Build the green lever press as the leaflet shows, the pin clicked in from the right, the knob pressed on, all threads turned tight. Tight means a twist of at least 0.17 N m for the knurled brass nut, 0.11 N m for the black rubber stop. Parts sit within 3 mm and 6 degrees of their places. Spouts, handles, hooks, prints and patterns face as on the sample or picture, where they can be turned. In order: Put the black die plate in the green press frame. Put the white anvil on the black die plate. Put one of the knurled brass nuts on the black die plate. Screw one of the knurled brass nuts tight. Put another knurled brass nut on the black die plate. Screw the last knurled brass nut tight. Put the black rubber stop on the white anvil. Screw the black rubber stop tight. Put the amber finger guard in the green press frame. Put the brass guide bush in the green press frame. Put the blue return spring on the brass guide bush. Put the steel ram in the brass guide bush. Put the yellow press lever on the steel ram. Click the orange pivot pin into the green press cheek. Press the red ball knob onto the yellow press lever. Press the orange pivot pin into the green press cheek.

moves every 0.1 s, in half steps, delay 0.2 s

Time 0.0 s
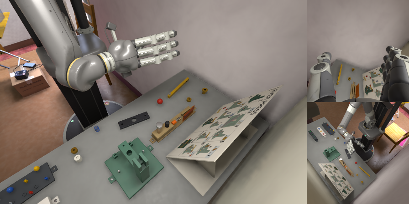C549 R499574382576507565562460433152t500408676i530590678m500590678r470590678e409490382

hold
Ri500503499r500503499
Ri500513494r500513494
Ri500520490r500520490
Ri500527483r500527483
Ri500521485r500521485
Ri500513489r500513489
Ri500507494r500507494
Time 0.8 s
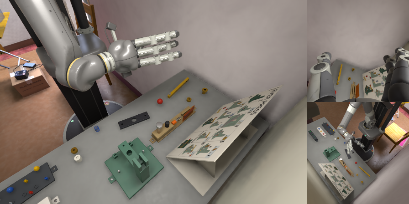C549 R499574382576507565562460433152t500407676i530615665m500590678r470615665e409490382

hold
hold
R500496500
R500488500e500488500
R500476500e501474499
R500464500e501464499
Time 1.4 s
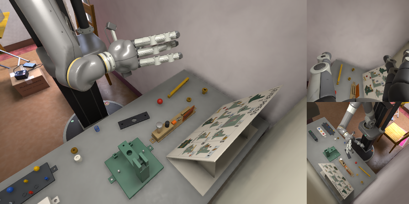C549 R499574382576507565562460433152t500407676i530625657m500590678r470625657e409489382

R500456500e497458503
R500450500e496456507
R500454500e499458504
R500458500e500460500
R500460500e501460499
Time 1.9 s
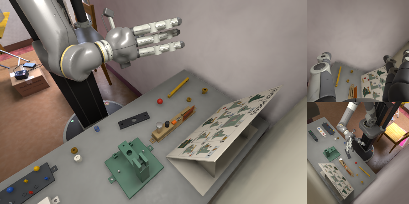C549 R499563382576507565562460433152t500407676i530625657m500590678r470625657e408480383

R500460500e501460499
R499460501e500460500
R500460500e500460500
R500460500e500460500
R500460500e500460500
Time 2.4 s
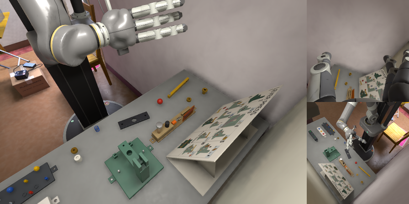C549 R499552382576507565562460433152t500407676i530625657m500590678r470625657e408468383

R500460500e501460499
R500460500e500460497
R500460500e499460499
R499462499e500460500
R499462499e501462499
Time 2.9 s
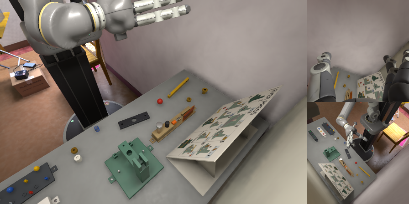C549 R499540382576507565562460433152t500407676i530625657m500590678r470625657e408457383

R500468500e503464491
R500480500e504472490
R500492500
hold
hold
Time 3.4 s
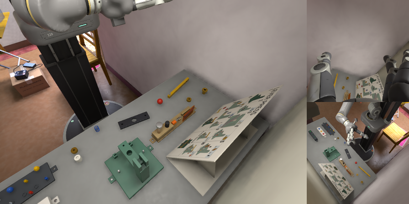C549 R499531382576507565562459433152t500407676i530625657m500590678r470625657e409447381

hold
hold
hold
R500502500
R499506501500500503500
R500510503500500506500
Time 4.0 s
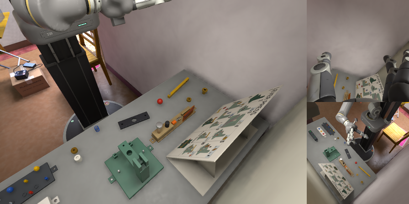C549 R499531382576507565562460433152t500407676i530625657m500590678r470625657e409447382

R501516501502500507500
R501524501502500510500e500504489
R501530501502502513500e497504489
R500536503500502514500e498506490
R499542504500502517500e501506490
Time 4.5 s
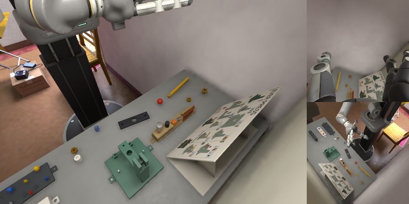C549 R499536382575511565564465432152t500407676i530625657m500590678r470625657e409448380

R500546503503502520500e503508486
R499550501503502523500e501508484
R497556500502504524500e501508484
R496560501500506525500e501508484
R496564501500506528500e501510484
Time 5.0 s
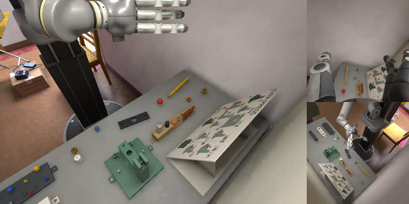C549 R499549383573523564568479430152t500407676i530625657m500590678r470625657e410450376

R496566499502508530500e501512482
R494568497502510530500e501512482
R491570497500510531500e500512480
R490572496500512531500e500512480
R489572495499514533500e500514480
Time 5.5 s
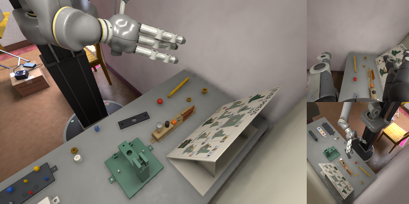C549 R498569383569540560566499425152t500407676i530625657m500590678r470625657e410454370

R487572493499516533500e498514479
R487572490499518533500e500516477
R486570489499520533500e498516479
R484568488496522533500e495516479
R484564485498524531500e495518479
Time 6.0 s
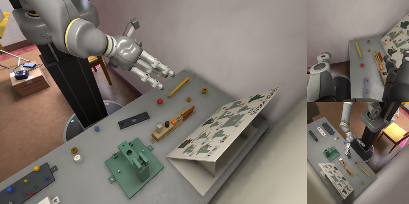C549 R495589381562560551551518416152t500407676i530625657m500590678r470625657e410459362

R484562482496524530500e497520477
R483560480495526528500e495520476
R484554479493528527500e495520476
R483550478495528526500e494522477
R481548476495528523500e494524477
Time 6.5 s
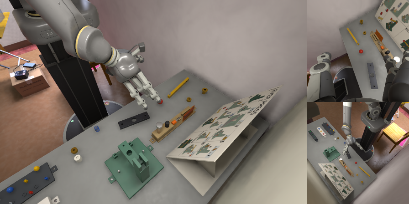C549 R490607376553577536524527407152t500407676i530625657m500590678r470625657e409465355

R483544475493530521500e494522477
R484538473492532520500
R485532475492530517500e493524479
R485528475490530516500e494522480
R487524470490530513500
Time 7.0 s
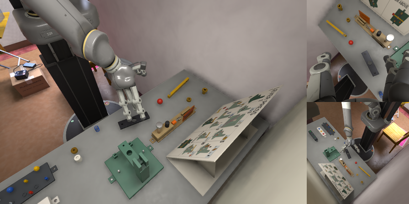C549 R485620368544588518491524403152t500407676i530625657m500590678r470625657e407472348

R487520473492530511500
R487516473492530509500
R490512473490528507500
R491510475490526507500
R491508475490526504500e494522486
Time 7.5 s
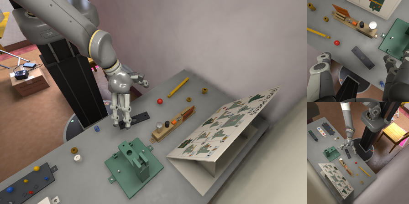C549 R481626360536593499461514409152t500407676i530625657m500590678r470625657e404479342

R493504476490524502500e486524483
R491500478490522502500e488522486
R493498479493520502500e491518489
R495500482493518502500e494518489
R497498483493518499500e496516490
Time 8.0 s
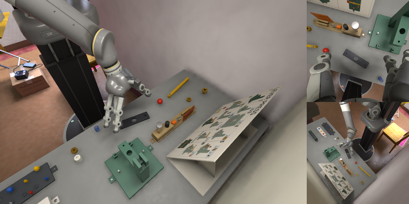C549 R479627353531594483441505420152t500407676i530625657m500590678r470625657e402485338

R496498485493516499500e494514492
R497496486493512499500e496512493
R497496489496510499500e494510494
R498498490496508499500e497508494
R498498493497506500500e500508497
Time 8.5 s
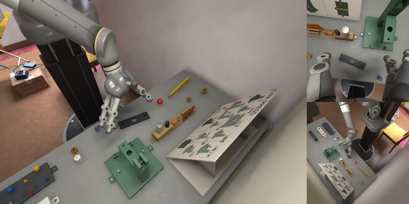C549 R478626348528592473430501429152t500407676i530625657m500590678r470625657e400489336

R500498497497506500500
hold
R499500499
hold
hold
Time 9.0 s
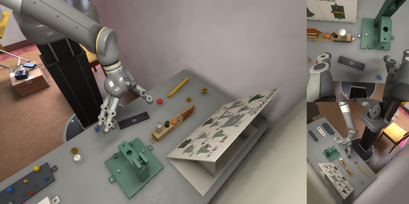C549 R477626347527591470426500433152t500407676i530625657m500590678r470625657e400490335

hold
R499506510500504500500
R495514520500508500500
R492528537500514500500
R488542553501522501500e546554481
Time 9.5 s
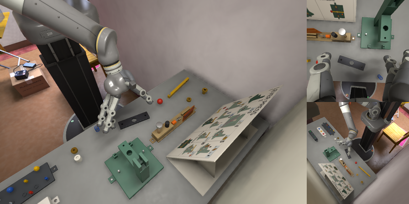C549 R477627348527591469425500434152t500407676i530625657m500590678r470625657e401491335

R484552565501528501500e566570483
R483558570501530501500e579576490
R489562551501524501500e564576492
R495562526500514500500
R499548507500506500500
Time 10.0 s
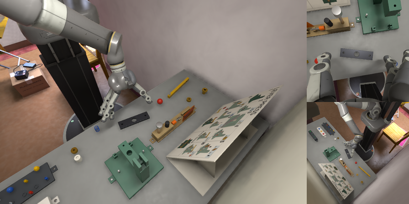C549 R473640364519592466412500453152t500407676i530625657m500590678r470625657e415506331

R501530499
R501514499
hold
hold
hold
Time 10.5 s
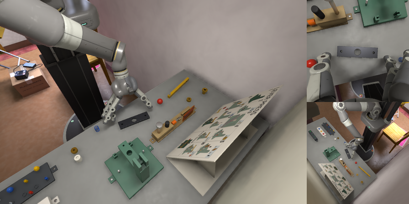C549 R473650365517592465410500457152t500407676i530625657m500590678r470625657e422517330

hold
R503508494
R506520491
R507534487e501532496
R507542487e500542494
R504536490
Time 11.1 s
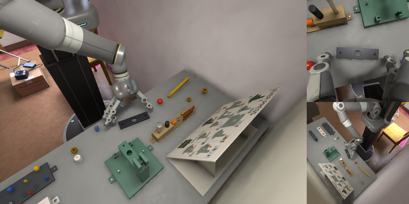C549 R474653364517592465410500457152t500407676i530625657m500590678r470625657e422519330

R503524494
R503512497
R499504499
hold
hold
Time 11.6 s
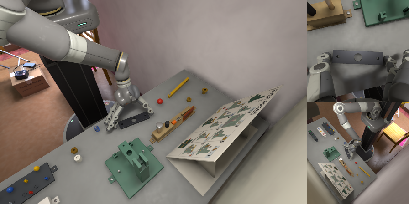C549 R475659362517592465410500457152t500407676i530625657m500592678r470625657e423526329

Rt500504500m500495500
Rt500509500m500491501
Rt500505502i500498502m500492503r500498502
Rt500511504i500493506m500484505r500493506
R499504499t500513505i500493506m500479506r500493506
R499494499t500513504i500492506r500492506
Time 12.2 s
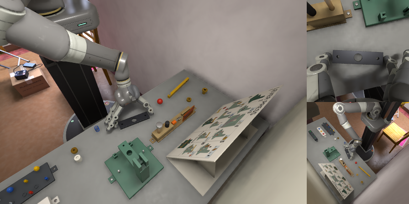C549 R475659362517592465410500457152t500409675i530625657m500589677r470625657e422526329

R499482496i500492506r500492506
R493462482500496500500i500492506r500492506e469458495
R481446462500490500500i500492505r500492505
R466456434500484500500i500492505r500492505
R458470414500478500500i500492505r500492505e399442494
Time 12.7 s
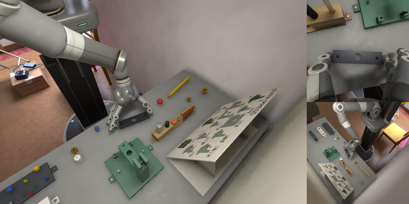C549 R474655360517592465410500456147t500413677i530613666m500583679r470613666e420521329

R453478405500476500500i500492505r500492505e394448500
R455482403500478497500i500492504r500492504e411448508
R476488407500480497500e446456512
R503494408500486500500e485470510
R530502420500494500500i500497501r500497501
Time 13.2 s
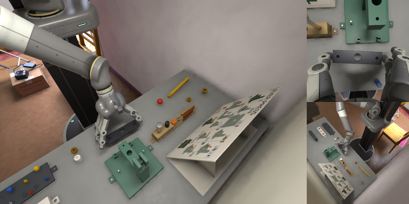C549 R464648337524592469421500439147t500413677i530600674m500583679r470600674e396505328

R548504433500498500500
R550506443
R546502450
R531502466
R518498481
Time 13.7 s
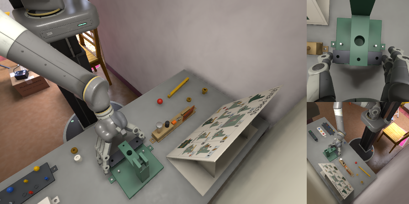C549 R472649316526592471425500434147t500413677i530595676m500583679r470595676e401502330

hold
hold
R499496501
hold
hold
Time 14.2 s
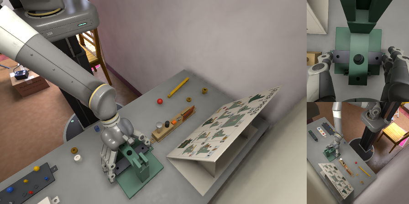C549 R476650311526592471425500434147t500413677i530595676m500583679r470595676e407502331

hold
R501494499496500499500
R503492494493500499500e487510496
hold
hold
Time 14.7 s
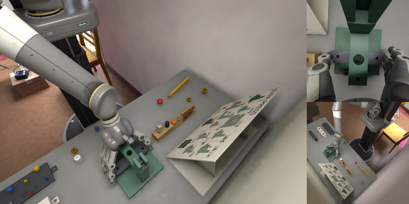C549 R476650311526592470425500434147t500413677i530595676m500583679r470595676e406502330

hold
hold
hold
R500496500503500503500
R500496500506500503500
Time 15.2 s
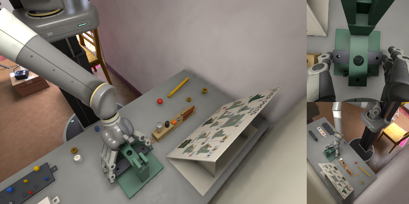C549 R477649310526591468425498434147t500413677i530595676m500583679r470595676e405503330

R503498500
hold
R499500501
R499502501
R499504501
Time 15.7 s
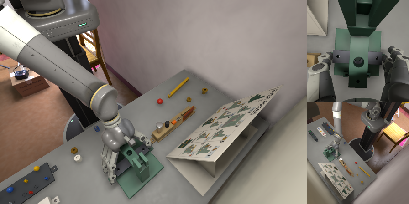C549 R477650310525592470425499434147t500413677i530595676m500583679r470595676e407502331

R500502500
hold
hold
R499496501
hold
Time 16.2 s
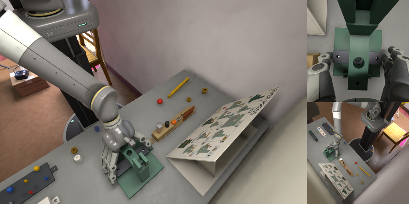C549 R477651310525592470425499434147t500413677i530595676m500583679r470595676e408503330

hold
R500500500
R500506500
R499508501
R499506501
R499506501
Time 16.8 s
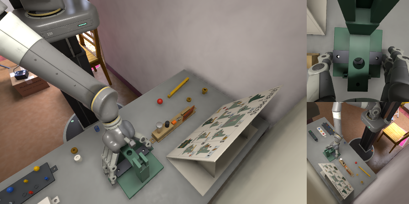C549 R477652310525592470425499434147t500413677i530595676m500583679r470595676e408504330

R499504501
R500502500
hold
hold
hold
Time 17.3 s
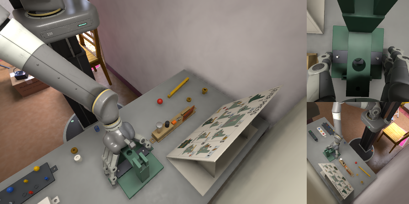C549 R477655310525592471425499434147t500413677i530595676m500583679r470595676e407507329

R500500500t500505502m500493502
Rt500500499m500500501
Rt500498500m500501500
Rt500497500m500502500
R499500501
hold
Rt500499500i500513493m500502500r500513493
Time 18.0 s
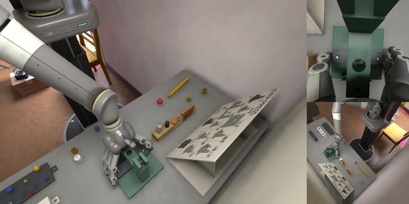C549 R477655310525592470425499434152t500410677i530595676m500586679r470595676e408507329

Ri500517491m500503499r500517491
Rt500499499i500517490m500503499r500517490
Rt500499499i500515490r500515490
Ri500513490r500513490
R497496503
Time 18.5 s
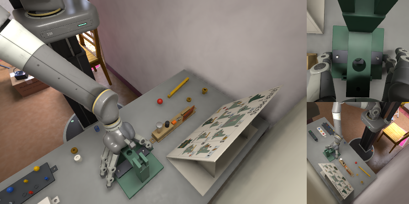C549 R477655310525592470425499434152t500409676i530612666m500589678r470612666e407507329

R492492509t500499500i500505496r500505496
R482482521
R469470534i500501499r500501499
R462464542e460466506
R460462544e461466509
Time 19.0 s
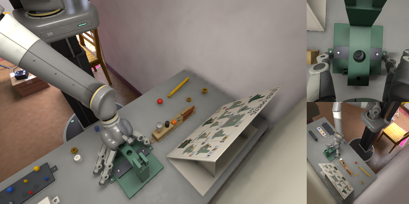C549 R474652313525592470425499434152t500407676i530625657m500590678r470625657e405505329

R467468537i500503497r500503497e470470510
R478478526m500501500e482478507
R489490514e493488504
Re499496501
R499500501
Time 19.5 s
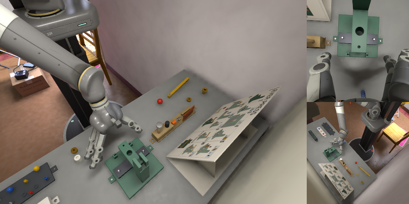C549 R466644323525592470425499434152t500407676i530622660m500591678r470622660e397497332

Ri500504496r500504496
hold
R494500500499502501500t500509500i500503497m500491500r500503497
R482500499496508499500t500512500m500488500
R460500498491516497500t500511499m500490499
R439500497484524496500t500509499m500490499e445532488
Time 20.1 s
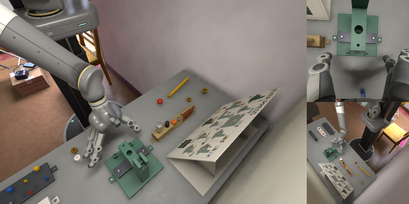C549 R464643323524592469424498435149t500413677i530621660m500585679r470621660e396496332

R428500497482528496500t500508500m500489500e439540488
R425500497480530495500t500507500m500488500
R425500497480532495500t500507500m500488500
R425500497480532495500t500507500m500488500
R424500495479532496500t500507500m500488500
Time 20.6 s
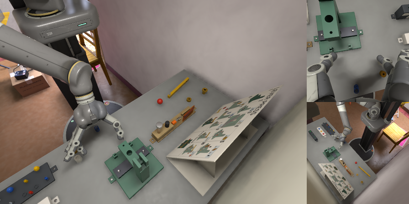C549 R446643322518585451410494456117t500426676i530621660m500567678r470621660e383504329

R422500497479532496500t500508500m500488500e457554495
R429510493482530496500t500509500m500488499e459562496
R439526483484526496500t500509500m500488493e467564496
R460534478489518497500t500509500m500488488e482556496
R483532480494508500500t500510499m500488484e496536496
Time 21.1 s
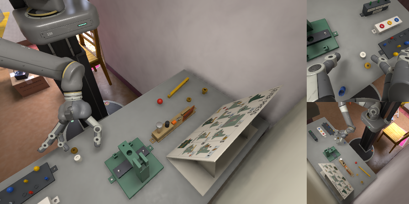C549 R426644320505574433401493485088t500437676i530621660m500548677r470621660e371517328

R496520487t500510500m500489489e503518497
R501508496t500509498m500497494
Rt500512490m500498498
R500500500t500512486m500498500
Rt500511485m500497500
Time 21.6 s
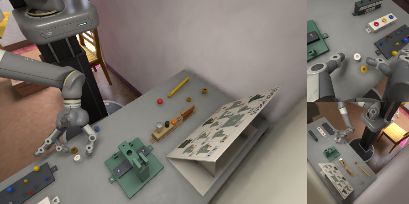C549 R422650316502572430401493490058t500451675i530621660m500532660r470621660e368525327

Rt500510491m500499500
Rt500504501i500502498m500492497r500502498
Rt500496504i500504497m500499500r500504497
Rt500499498
Rt500501496
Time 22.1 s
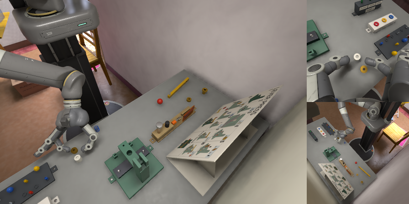C549 R422650316502572430401493490038t500466661i530620661m500527659r470621661e368525327

R500504497t500503497
R501512493t500503499m500501500
R501524487t500504499m500497499
R500536480t500502500m500501500
R500538477t500501500
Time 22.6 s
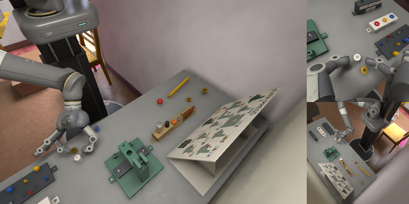C549 R422652315502572430401493490039t500467658i530625657m500529660r470625657e369526327

R501528484
R501514493
R500504497
hold
hold
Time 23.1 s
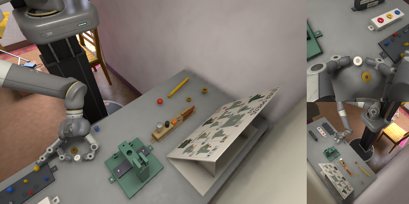C549 R422659311502572430401493491038t500468658i530625657m500529660r470625657e370531327

hold
Rt500505500m500495500
hold
Rt500505500m500495500
Rt500503500m500495500
Rt500503500m500495500
Rm500495500
